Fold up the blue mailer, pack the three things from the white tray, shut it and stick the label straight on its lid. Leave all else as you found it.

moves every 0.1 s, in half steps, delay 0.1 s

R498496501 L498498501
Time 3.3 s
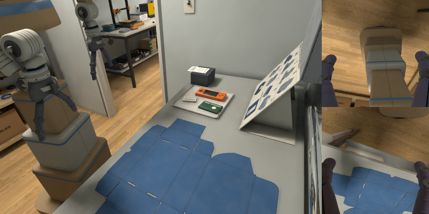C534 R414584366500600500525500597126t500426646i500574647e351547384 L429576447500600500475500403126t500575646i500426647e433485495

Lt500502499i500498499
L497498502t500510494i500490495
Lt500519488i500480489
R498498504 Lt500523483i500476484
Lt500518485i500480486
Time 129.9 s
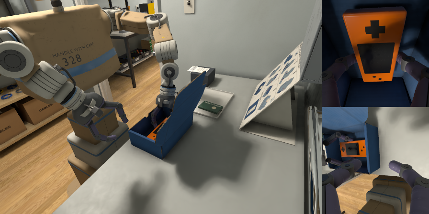C534 R460591360549584523443551436045t500469646i500530646e377524322 L493627397482595475581500442060t500541646i500464646e493540465

hold
L499496506
hold
hold
hold
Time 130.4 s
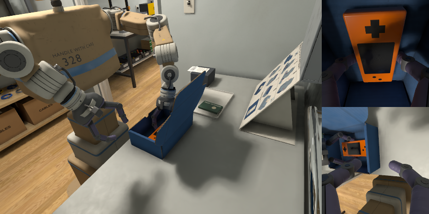C534 R460591360549584523443551436045t500469646i500530646e377524322 L493628398482595475582500442060t500541646i500464646e494541466

hold
L499496506
L500498507
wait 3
Lt500490499i500514498
Lt500501500i500501500
Lt500502500i500498500
Lt500504500i500496500
Lt500510500i500488500
Lt500511500i500486500
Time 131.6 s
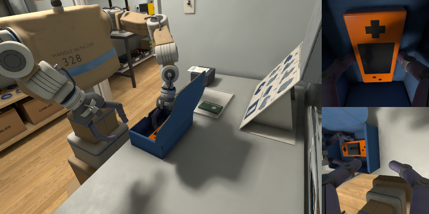C534 R460591360549584523443551436045t500469646i500530646e377524322 L493628398482595475582500442067t500544646i500461647e494541466

Lt500505500i500491500
hold
Lt500498500
hold
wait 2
L499484503
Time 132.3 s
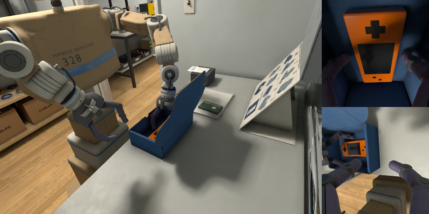C534 R460591360549584523443551436045t500469646i500530646e377524322 L493628398482595475582500442084t500551646i500450647e494541466

L499458503
L499432506
L497414507
L502412518
L509422537501498502500e518448533
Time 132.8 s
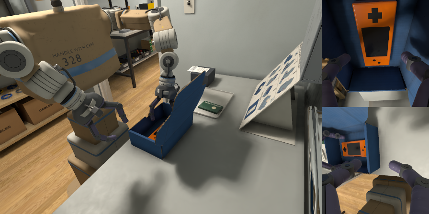C534 R460591360550584523443551436045t500469646i500530646e377524322 L493611399483595475582499442084t500551646i500450647e497530469

L522444566504482500500e534462559
L534464597509458499500e542478582
L544480616509436499500
L553486627511416498500e538486611
L556494613508408497500e522486588
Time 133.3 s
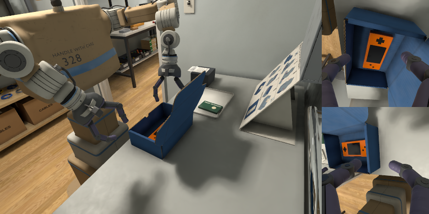C534 R460591361549584523443551436045t500469646i500530646e377524322 L503602423495597475598500482084t500551646i500450647e507524493

L561498582505410497500e510484557
L579504543501408497500e503490524
L604508504495408496500e498502485
L617512484492414495500e496514463
L614518483490432495500
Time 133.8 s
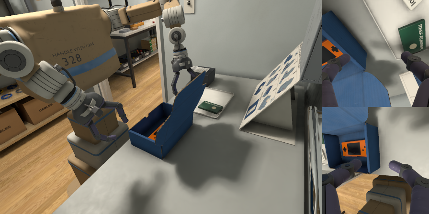C534 R460591360549584523442551436045t500469646i500530646e377524322 L527604432517596479581499559084t500551646i500450647e508523498

L598522498492452495500
L572526521495478496500
L555534539
L546544547
L533538538
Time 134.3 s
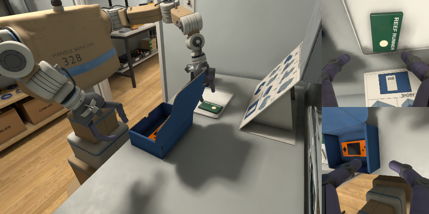C534 R460591361549584523443551436045t500469646i500530646e377524322 L547612437523595480566500575084t500551646i500450647e509530499

L516520523
hold
hold
hold
hold
hold
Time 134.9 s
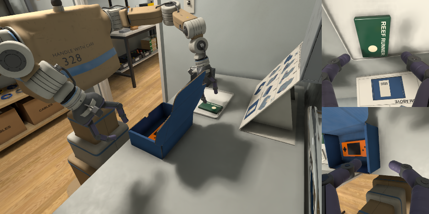C534 R460591361549584523442551436045t500469646i500530646e377524322 L549615440523595479566500575084t500551646i500450647e510531500

L497498499
hold
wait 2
L494516499500498500500
L491536496500496500500
L492542498
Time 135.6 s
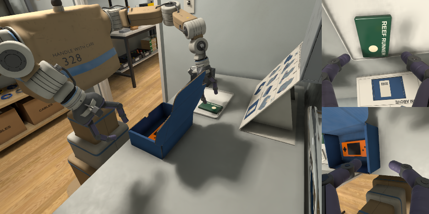C534 R460591361549584523442551436045t500469646i500530646e377524322 L548618439523595480565500576084t500551646i500450647e509534499

L496538500
L498532501
L498526504
L498514504
hold
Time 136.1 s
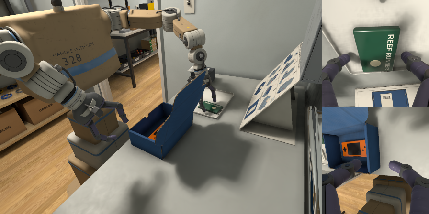C534 R460591361549584523442551436045t500469646i500530646e377524322 L548627439523595480565500576084t500551646i500450647e509539498

L498498501
hold
Lt500496500i500504500
hold
Lt500496500i500505500
Li500505500
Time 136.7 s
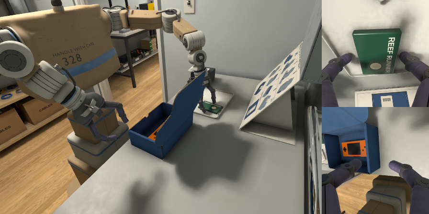C534 R460591361549584523442551436045t500469646i500530646e377524322 L548628439524595480565500576077t500547646i500454647e509539498

Lt500498500i500505500
Lt500498500i500505500
Lt500503500i500505500
Li500505500
Li500505500
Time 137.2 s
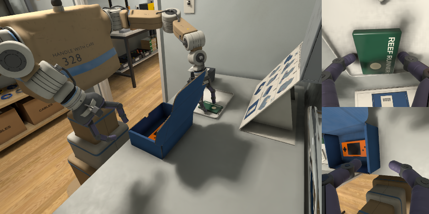C534 R460591361549584523442551436045t500469646i500530646e377524322 L548628439524595480565500576071t500548646i500461647e509539498

Li500505500
Li500505500
Li500505500
Li500505500
Li500505500
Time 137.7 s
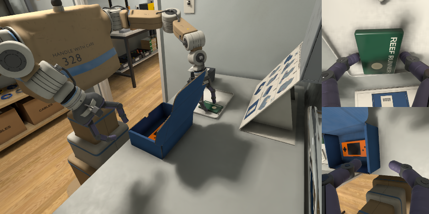C534 R460591361549584523442551436045t500469646i500530646e377524322 L548628439524595480565500576065t500549646i500467647e509539498

Li500505500
Li500506500
Lt500494500i500506499
Lt500486499i500514496
Lt500479498i500522492
Li500524491
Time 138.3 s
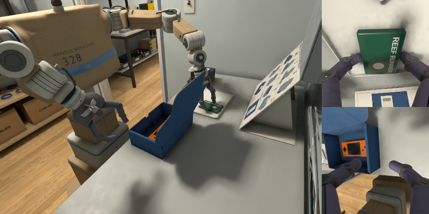C534 R460591361549584523442551436045t500469646i500530646e377524322 L548628439524595480565500576060t500547646i500471647e509539498

Lt500480498i500526491
hold
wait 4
L499492503
L498474504
L494452501500502500500
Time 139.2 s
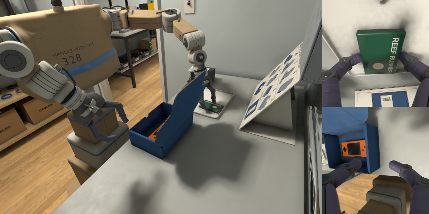C534 R460591361549584523442551436045t500469646i500530646e377524322 L548626439524595480565500576059t500547646i500471646e509538498

L475432501500514500500
L451422500500530500500
L415422496500554500500
L387430493501576502500
L379444491503588501500
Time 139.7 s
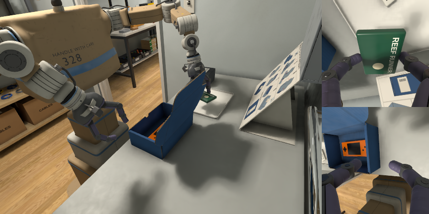C534 R460591361549584523443551436045t500469646i500530646e377524322 L531608437516595473588500548059t500547646i500471646e510527508

L391464488503588501500
L400476480501588502500e496476490
L410482469500584504500
L427488444499576503500
L443496420501566502500
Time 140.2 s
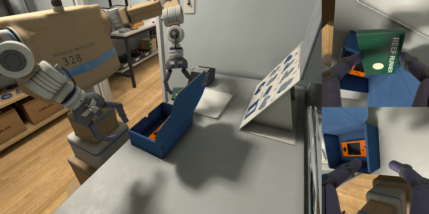C534 R460591361549584523442551436045t500469646i500530646e377524322 L507601429493595470597499475059t500547646i500471646e509521503

L455504401501558502500
L462508394500548500500
L465518406497532499500
L469530427497516499500
L480550456
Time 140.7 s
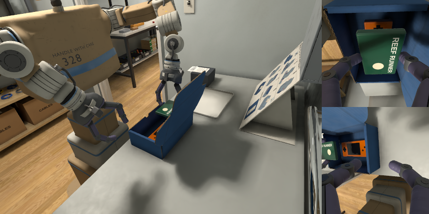C534 R460591360549584523442551436045t500469646i500530646e377524322 L496607404482595475581500442059t500547646i500471646e500524475

L489564479
L495564492
L498554501
L499542503
L498528504
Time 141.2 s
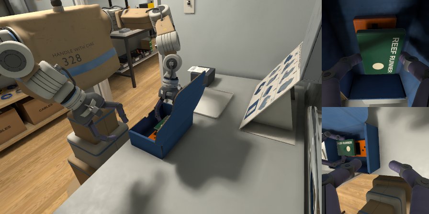C534 R460591360549584523442551436045t500469646i500530646e377524322 L496621402482595475582500442059t500547646i500471646e497534470

hold
L500502504
hold
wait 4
L500496504
hold
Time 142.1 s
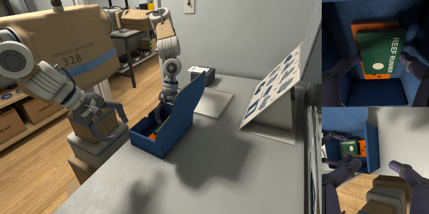C534 R460591360549584523442551436045t500469646i500530646e377524322 L496623402482595475582500442059t500547646i500471646e497535470

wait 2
Lt500490500i500513497
Lt500499500i500501500
Lt500502500i500498500
Lt500504500i500496500
Lt500508500i500487500
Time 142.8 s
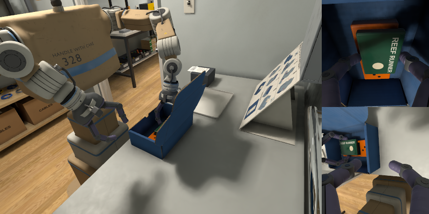C534 R460591360549584523443551436045t500469646i500530646e377524322 L496623402482595475582500442064t500549646i500468647e497535470

Li500484500
Lt500501500i500488500
Lt500494500
L498498504t500492500i500499500
hold
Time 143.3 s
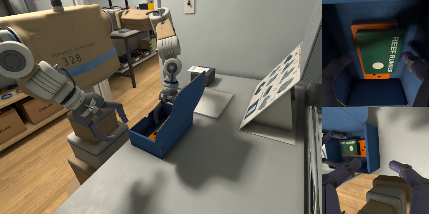C534 R460591360549584523443551436045t500469646i500530646e377524322 L496623402482595475582500442078t500548646i500454647e497535470

L498482504
L499452503
L501428509
L503414520
L508424535503496501500
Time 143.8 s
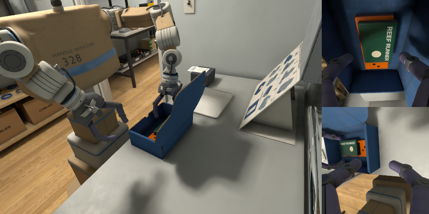C534 R460591360549584523443551436045t500469646i500530646e377524322 L496611403483595474582499442076t500547646i500454647e499527474

L515450550506486501500e517462539
L519472564508466502500
L524482577513442499500
L528486584515422498500
L531490584515410498500
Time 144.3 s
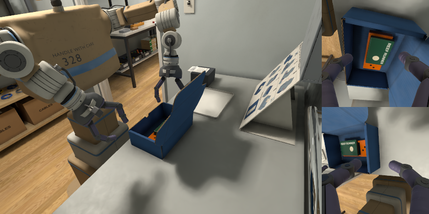C534 R460591361549584523443551436045t500469646i500530646e377524322 L502603420493597477598502478076t500547646i500454647e505521488

L533492583512404497500e512484549
L530496575507408496500e505478539
L527500566503410493500e502476529
L524504561499408491500e500482519
L522506557495404492500e497484511
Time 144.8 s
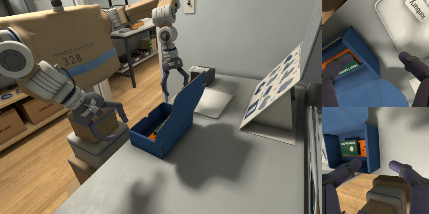C534 R460591361549584523443551436045t500469646i500530646e377524322 L511602438514598485581497559076t500547646i500454647e507516499

L522510555491406489500e498488508
L524512551489420490500e497488507
L524514551490440492500e500496512
L530518552494460494500e506508525
L534526552496482498500e509520537
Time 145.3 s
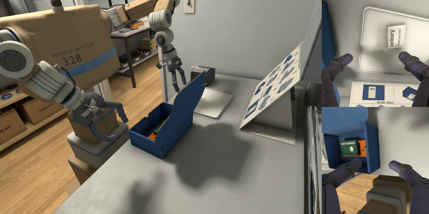C534 R460591361549584523443551436045t500469646i500530646e377524322 L518606452529595491531500595076t500547646i500454647e507515504

L541536547e511534545
L546542544e511546545
L537536536
L517516520
hold
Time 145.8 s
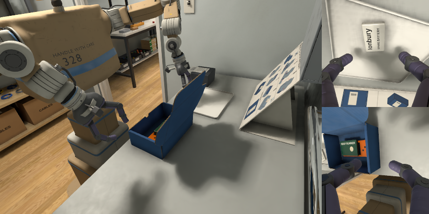C534 R460591361549584523442551436045t500469646i500530646e377524322 L528615461529595491528500596076t500547646i500454647e510522514

hold
hold
hold
hold
L496498498
hold
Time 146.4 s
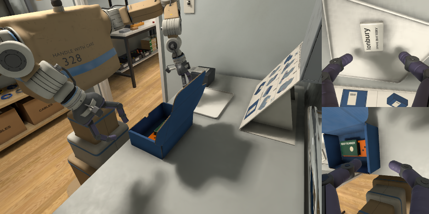C534 R460591361549584523442551436045t500469646i500530646e377524322 L527615461530595491529500596076t500547646i500454647e509522514

hold
hold
L493518497500498500500t500498500i500505500
L490536492500496500500
L493542493t500498500
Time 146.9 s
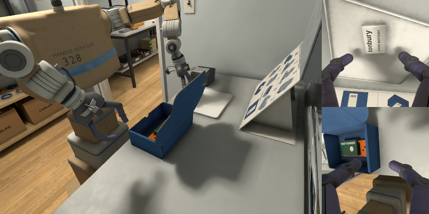C534 R460591361549584523442551436045t500469646i500530646e377524322 L527619460530595492527500596072t500546646i500457647e510525511

L496536498t500497500i500503500
L498532504t500499500
L498526504t500494500i500508499
L498516501t500497500i500501500
Lt500494500i500508499
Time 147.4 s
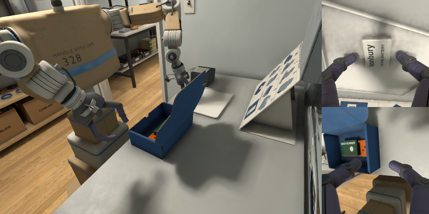C534 R460591361549584523442551436045t500469646i500530646e377524322 L526627459530595492527500596061t500541646i500463646e510530510

Lt500500501i500497500
Lt500501500
hold
Lt500495499i500505500
Lt500495500i500505500
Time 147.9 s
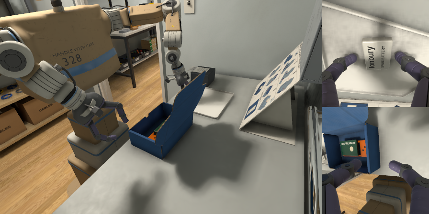C534 R460591361549584523442551436045t500469646i500530646e377524322 L526628459530595491527500596061t500540646i500462646e510531510

Lt500495500i500505500
Lt500495500i500505500
Lt500495500i500505500
Lt500495500i500505500
Lt500495500i500505500
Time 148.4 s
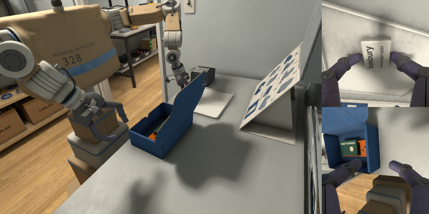C534 R460591361549584523442551436045t500469646i500530646e377524322 L526628459530595491527500596043t500530646i500470647e510530510

Lt500495500i500505500
Lt500498500i500503500
Lt500493498i500512497
Lt500486496i500521493
Lt500483495i500525492
Lt500483495i500525492
hold
Lt500483495
hold
L498486501
